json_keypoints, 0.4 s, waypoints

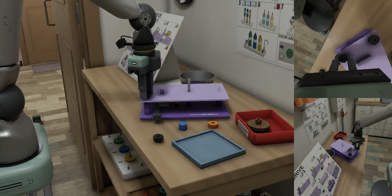R 443 -67 881, 0 0 -100, 80 60 0, 25. Base. Camera 128 -935 1214, 32 88 -35, 93 -36 -5
{"arm": {"points": [442.9, -67.7, 1000.7, 425.2, -80.9, 880.7, 461.1, -54.0, 880.8]}, "base": [0.0, 0.0, 0.000]}

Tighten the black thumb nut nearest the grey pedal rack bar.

{"arm": {"points": [442.8, -67.4, 1000.7, 433.6, -64.4, 880.7, 452.7, -70.5, 880.8]}, "base": [0.0, 0.5, 0.000]}
